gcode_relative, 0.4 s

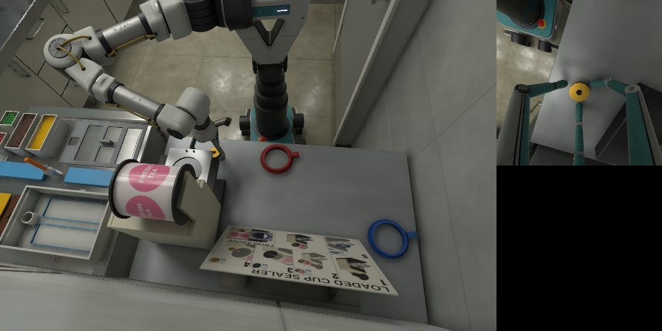R 347 -219 15, 0 0 -100, 97 -24 0, 55, tips 0 -34 199, 30 17 199, -30 17 199. Base. Camera 801 -5 887, -41 -9 -91, -2 100 -9

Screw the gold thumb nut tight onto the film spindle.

G91 G1 X0.5 Y0.0 Z-0.4 A0.0 B0.0 C0.0 S43.1
M100 (thumb) 0.0 8.0 0.0
M100 (index) -6.9 -3.7 -0.1
M100 (middle) 6.4 -3.4 0.1
